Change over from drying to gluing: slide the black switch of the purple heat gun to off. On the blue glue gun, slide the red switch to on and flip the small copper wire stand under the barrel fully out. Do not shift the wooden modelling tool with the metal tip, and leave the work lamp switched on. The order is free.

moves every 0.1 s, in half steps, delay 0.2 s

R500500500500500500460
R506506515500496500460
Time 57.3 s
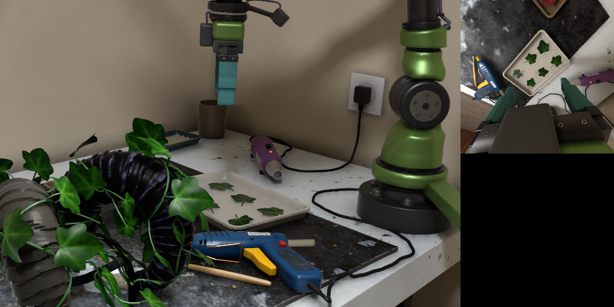C516 R501564542500600500493500600094e575484543

R515512539500490500460
R524520564500484500500
R531526581500478500460
R534530591500476500460
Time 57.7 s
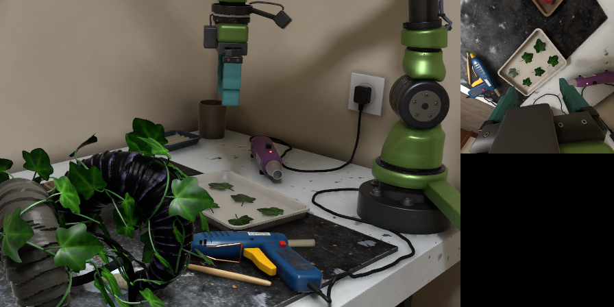C516 R503565547500600500488500599080e576484543

R535530592500476500460
R535530592500476500460
R535530592500476500469
R535530592502474501500
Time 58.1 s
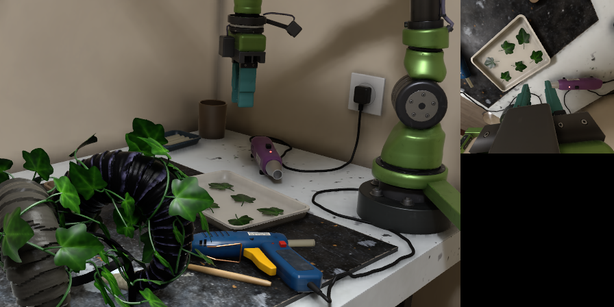C516 R510572567500600500471500596024e578483545

R535530592503474500500
R535530590501474498500
R535534590500474500500
R531538584502476501500
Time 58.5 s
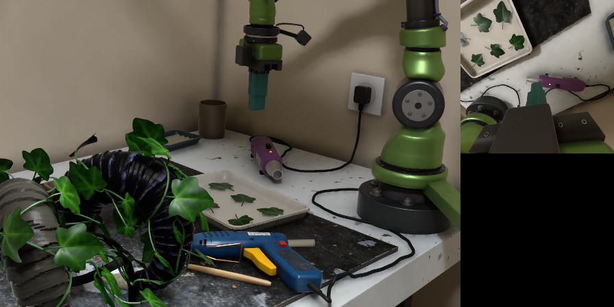C516 R518578586500600500454500589000e576484548

R527542573502478501500
R520534550500484500500
R511522526501490498500
R504512511
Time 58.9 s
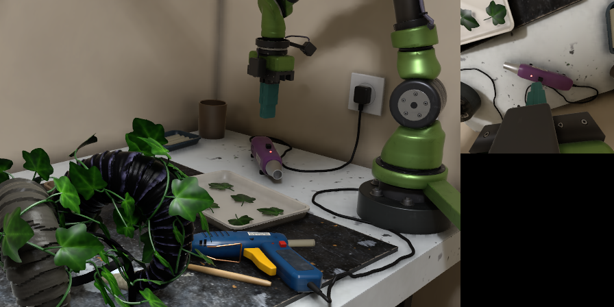C516 R524587603500600499440500580000e568486553

hold
hold
R498502499
R500518500
R500538500
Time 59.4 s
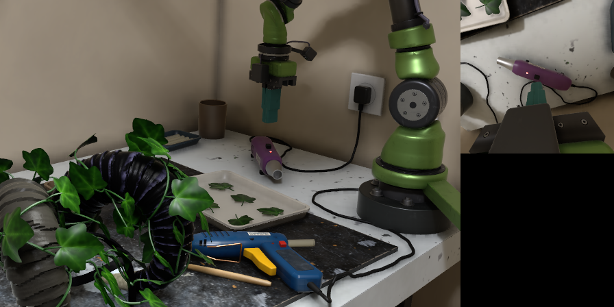C516 R525589605500600500438500578000e565487556

R501546498
R501544498
R500534500
R500524500
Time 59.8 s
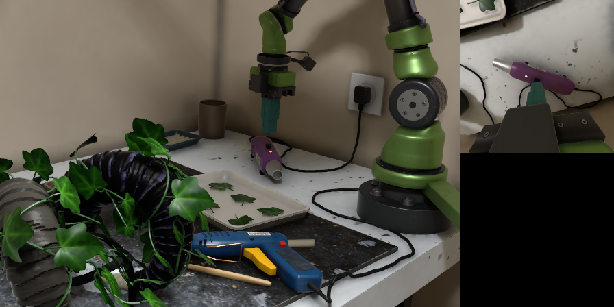C516 R525595605500600500438500578000e562488558

R500516500
R500512503
R500508507
R498510509
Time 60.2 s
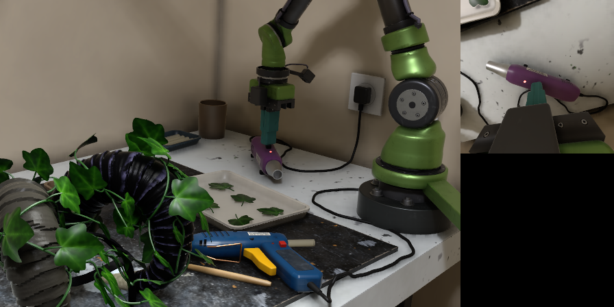C516 R525601605500600500438500578000e559490560

R498510509
R498510509
R498510509
R500510507
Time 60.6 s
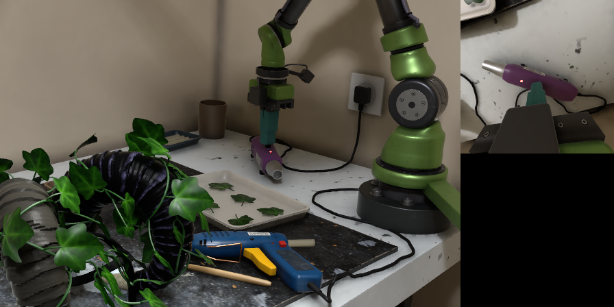C516 R525601607500600500438500578000e558490561

hold
hold
R499498504502500501510
R499486504502498501509
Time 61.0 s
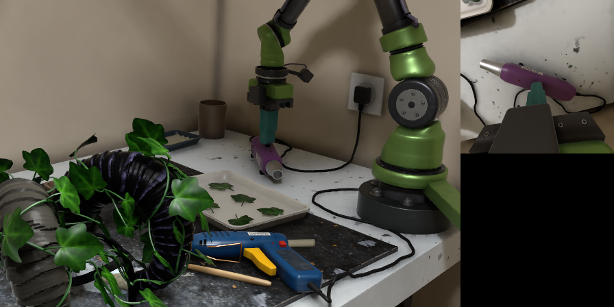C516 R525601608500600500438501578000e557490562

R500476500
R499470492500494500500
R497468475498484499500
R494466455497472498500
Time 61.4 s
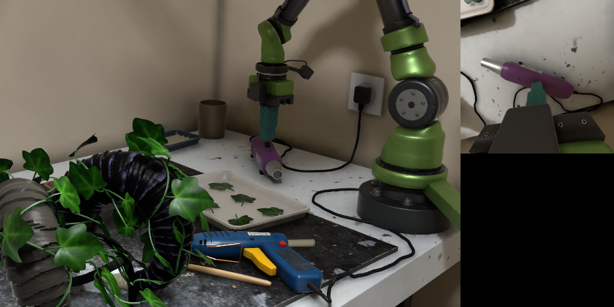C516 R525599608500600500437500578000e559490561

R490468427497458498500
R489472406498446496500
R490480394496440495500
R489490393496440495500
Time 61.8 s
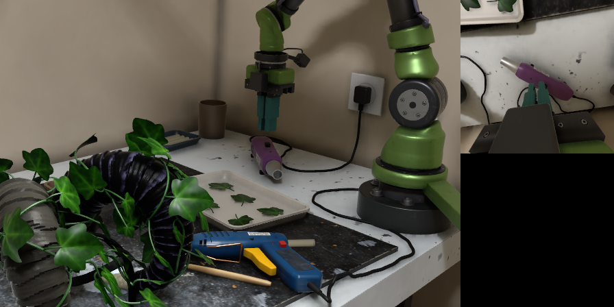C516 R524592599501600499423502564008e565487555

R489498393498440493500
R487500392498442493500
R487500392498442496500
R489500393499442494500
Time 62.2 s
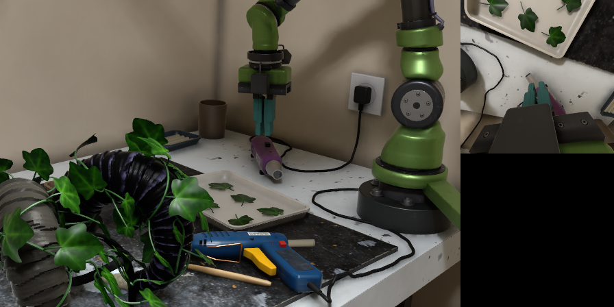C516 R521589576506600499403506524008e572484548

R487500395499442494500
R487500395499442494500
R487500395501442496500
R486500393501442496500
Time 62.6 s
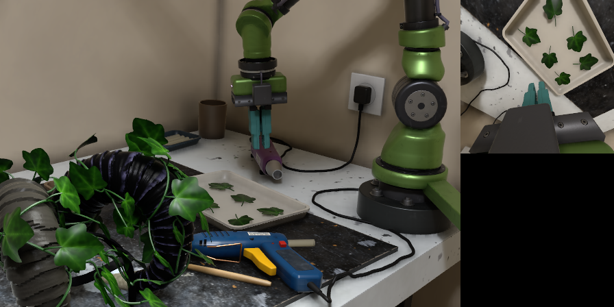C516 R518589553510599502402510482008e573484544

R486500396501442496500
R485500395501442496500
R485500395504442495500
R485500395505440496500
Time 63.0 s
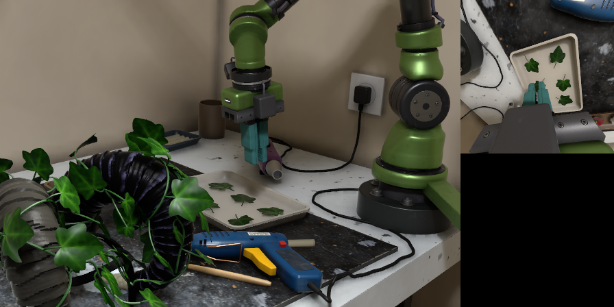C516 R515589531511599509420514442008e569485541

R485500395504440498500
R485502395502442497500
R485512398504440498500
R485524401506438499500
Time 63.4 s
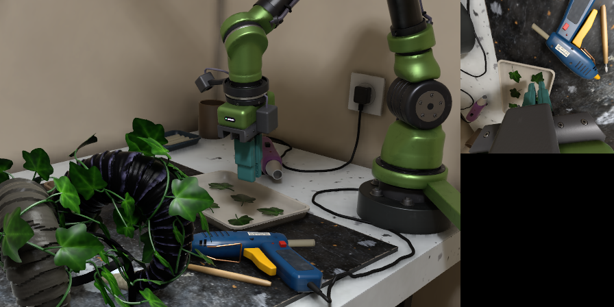C516 R512589508509598517453519414008e560488535

R485540411504440501500
R487548427503444500500
R491540456503462500500
R494526478500480500500
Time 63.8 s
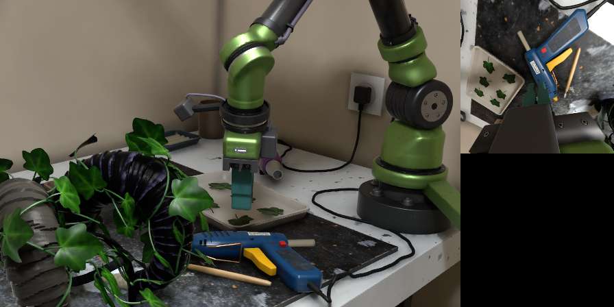C516 R509594487501597523495523403008e549495525

R496512492499492502500
hold
hold
R499500502500500500500
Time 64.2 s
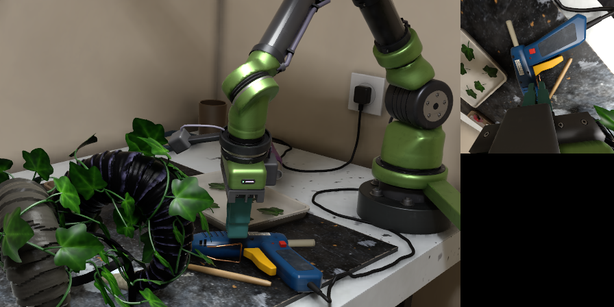C516 R507600481497597524514524404008e544499520

hold
R500500500
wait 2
R499516504
R497530508
R497530508
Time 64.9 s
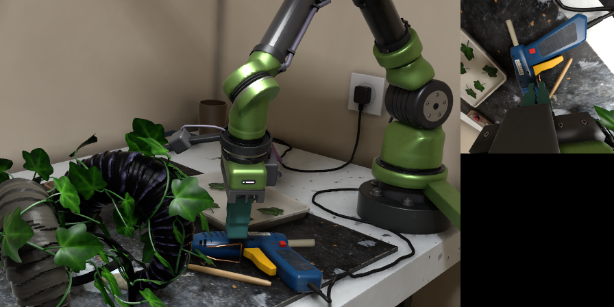C516 R507600481496597524514524404008e544499520

R499522504
hold
R499504502
R500502500500500500492
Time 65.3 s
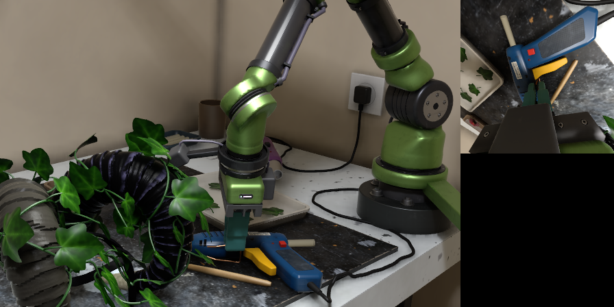C516 R507606482496597524514524404008e542501519

hold
hold
hold
hold
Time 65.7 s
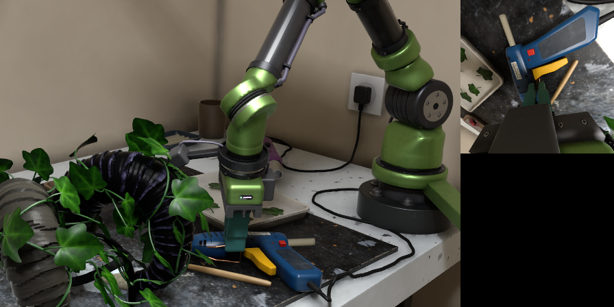C516 R507606482496597524514524404008e542501519

hold
hold
R500498500499510504500
R503494500500520507500
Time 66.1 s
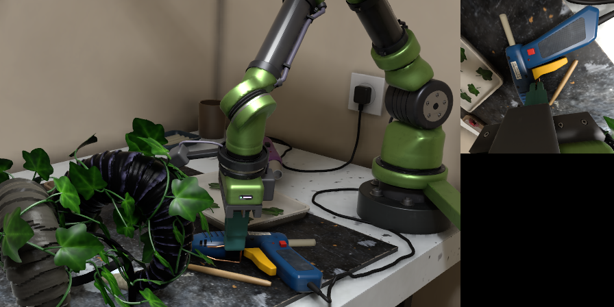C516 R507606482497597524514524404002e542501519

R505492504500528510500
R507490508502534511500
R507494510498538509500
R509498512495538506500
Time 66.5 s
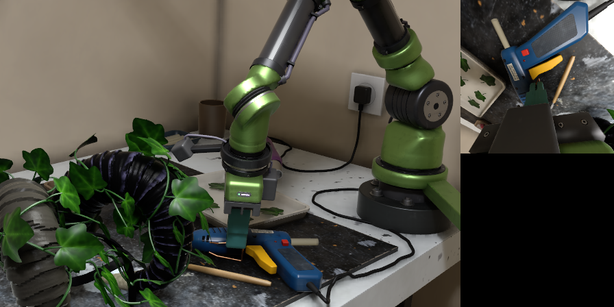C516 R508605482495597524497524403002e543500519

R506500509491538506500
R502498504488536506500
R497498498487536507500
R493498492488536509500
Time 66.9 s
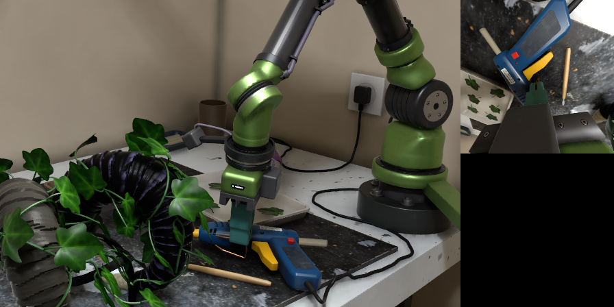C516 R509604484497598520469518406002e546498520

R493500490488536509500
R493500490488534509500
R492500491490534510500
R492500491492536511500
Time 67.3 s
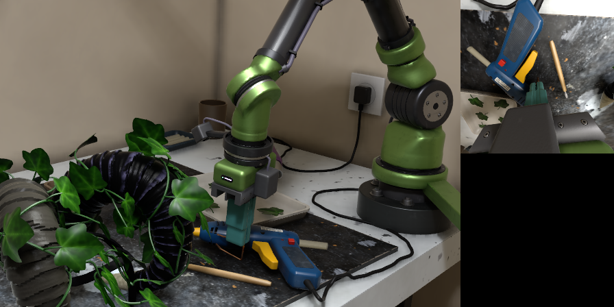C516 R508604483495599511445507417002e547496522

R489500492494538511500
R489500492496538509500
R488500493496538509500
R489500494494536511500
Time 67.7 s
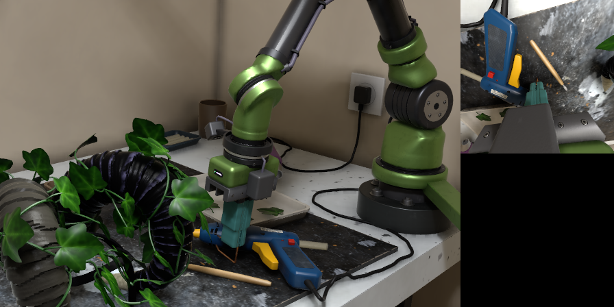C516 R506604481491599507424497435002e549495522

R488500496494536511500
R488500496496538509500
R487498497496538509500
R487498497497538510500
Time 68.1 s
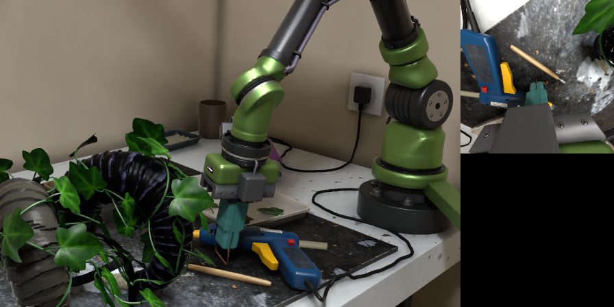C516 R503604480486599506410489458002e550495520

R487500497500538507500
R487502500499538504500
R487500500499538504500
R486500502500540503500e503508480
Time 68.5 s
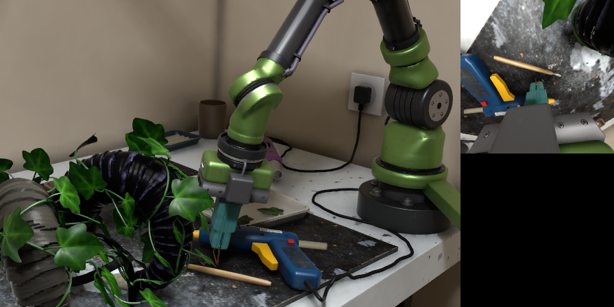C516 R501604479482598509402484485002e551496517

R486500502500538503500
R488500503502538504500
R488500503499538504500
R488504506496538505500
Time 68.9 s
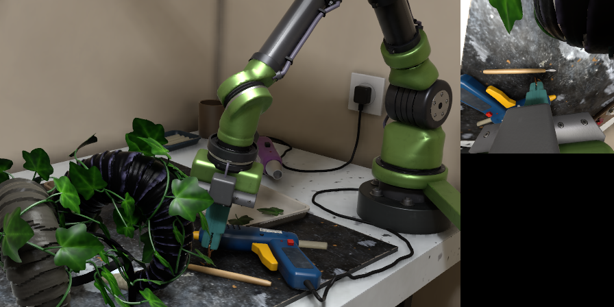C516 R498604480484598513403482513002e551498513

R488506506495538506500
R489506504495536506500
R492504504495530504500
R495502504495520504500
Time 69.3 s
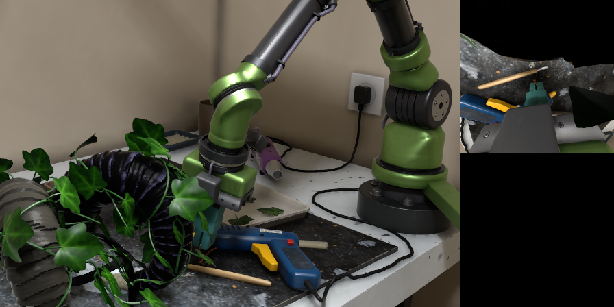C516 R495605481485598516411479540002e550499511

R496502502498510503500
hold
hold
hold
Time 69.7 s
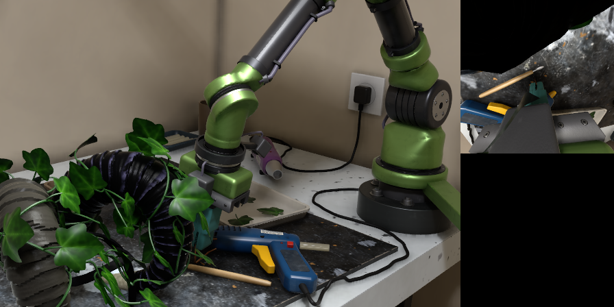C516 R494605481485598515417479552002e550500510

R500500500500500500512
hold
hold
hold
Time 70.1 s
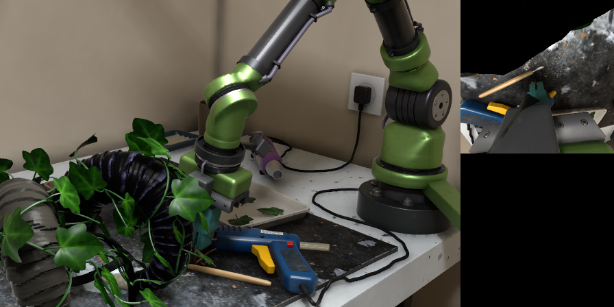C516 R494605481485598515417479551002e550500510

hold
hold
R500494500
R500482500499500502500
R500474500497500500500
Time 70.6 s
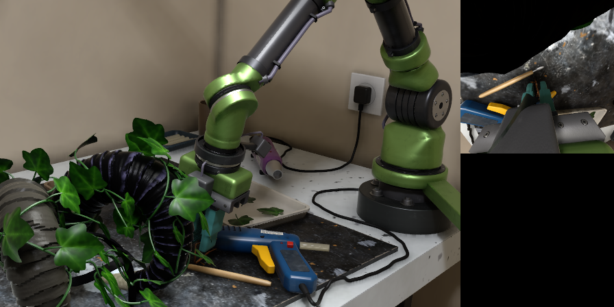C516 R494605481485598515417479552014e550500510

R507474500
R522478501496502499486
R546486502494500495500
R571492506490500490500
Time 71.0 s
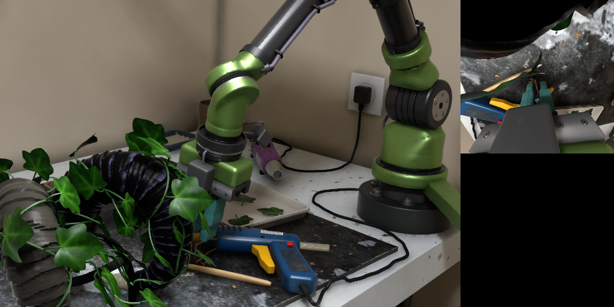C516 R495601481485598514417480552014e552498512

R595496507488500486500
R604496509487502485500
R604496509489500484500
R582496508491500488500
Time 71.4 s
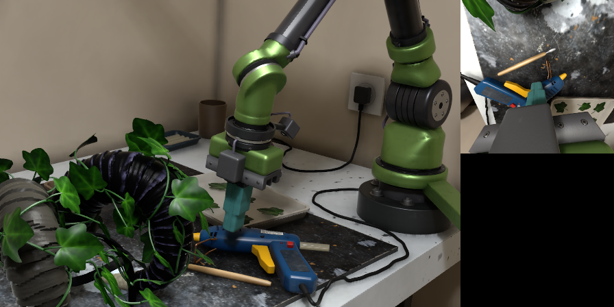C516 R509599482491599507416488553000e559492519

R552498504493500492500
R524498501496500495500
hold
R503500500
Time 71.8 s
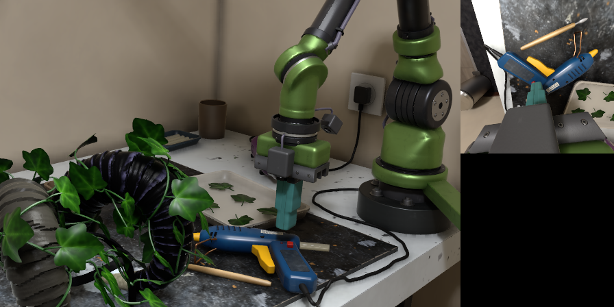C516 R526598484499600500416499554000e566487525

hold
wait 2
R498516499
R500528497
R501530498
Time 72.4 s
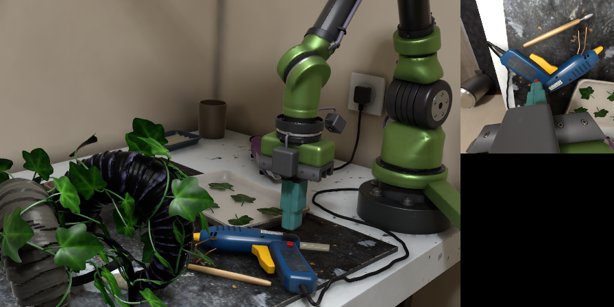C516 R528598484500600500416500554000e566487526

R502522501
R500516503
R499512504
R498508506
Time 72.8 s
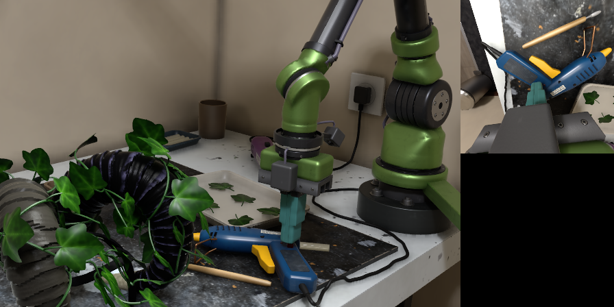C516 R528603483500600500416500554000e563489523

R498508509
R499508512
R500508513
hold
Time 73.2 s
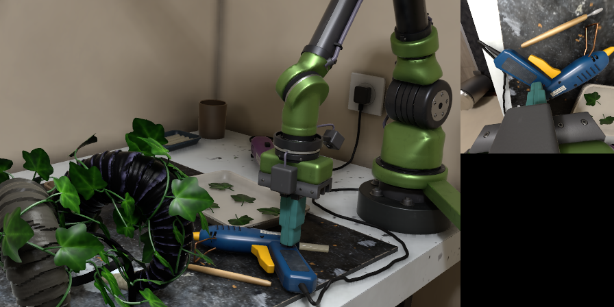C516 R528604484500600500416500554000e563489523

hold
hold
R499486504
R502462507501500498540
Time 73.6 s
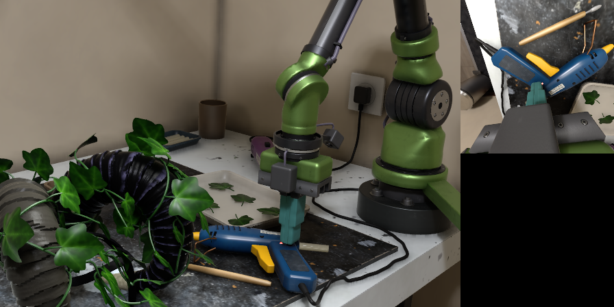C516 R528604485500600499416500554000e563489523

R508436509500500500540
R515422514500500500540
R520416520500500500540
R521420521500500500540
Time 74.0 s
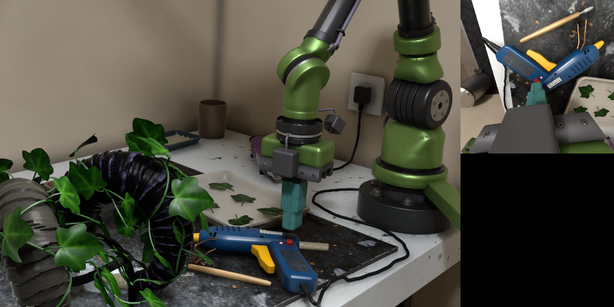C516 R528597487500600500416500554000e568486528

R520432520500500500540
R516448515501500498540
R508472509501500498540
R503490502500500500540
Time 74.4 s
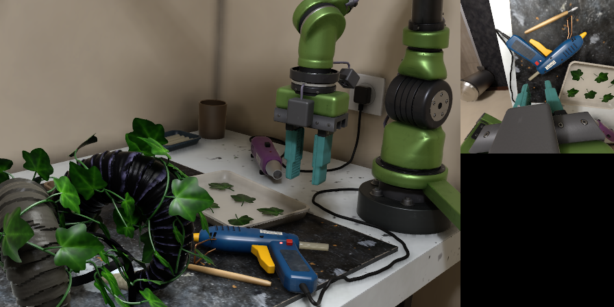C516 R533580491500600499416500554039e581483539

hold
hold
hold
hold
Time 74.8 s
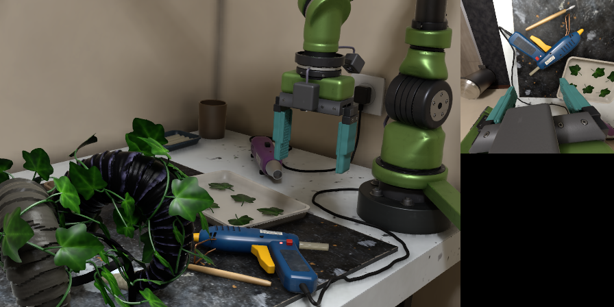C516 R534576492500600499416500554094e583483541

hold
hold
hold
hold
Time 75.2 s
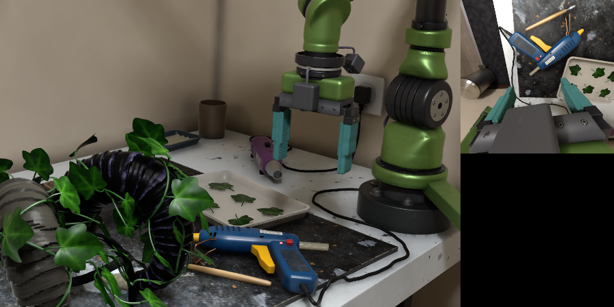C516 R534576492500600499416500554094e583483541

hold
hold
hold
